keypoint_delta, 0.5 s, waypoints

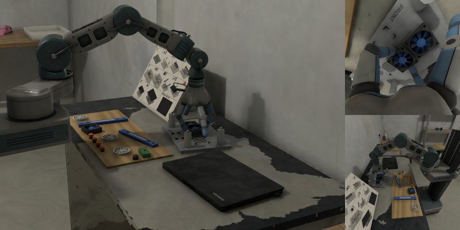R 90 593 1639, 0 100 0, 97 0 26, 56, tips 0 -37 158, 124 0 138, 0 38 158, -124 0 138. Base. Camera 641, 0 32 95, 100 -1 0

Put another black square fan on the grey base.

R500504499515500505486500497t500505499i500500500m500492497r500500500 B500500500
